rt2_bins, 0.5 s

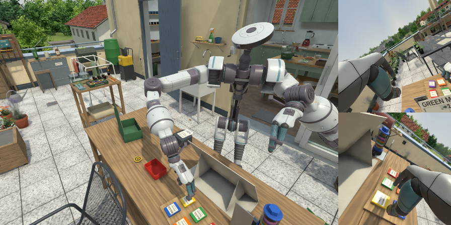R 738 -233 122, 0 0 -100, 66 75 0, 69, tips 21 13 153, 30 103 155, 6 103 154. L 706 105 466, 38 -14 -92, -85 33 -40, 23, tips 21 -28 153, 23 -88 154, 9 -54 93. Base. Camera 1346 -105 934, -83 -28 -49, -31 95 -2

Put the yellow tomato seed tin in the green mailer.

0 120 137 67 129 126 128 107 128 128 128 128 128 128 128 128 128 128 128 128 128 128 128 206 128 128 128 128 128 128 128 128 128 128 128 128
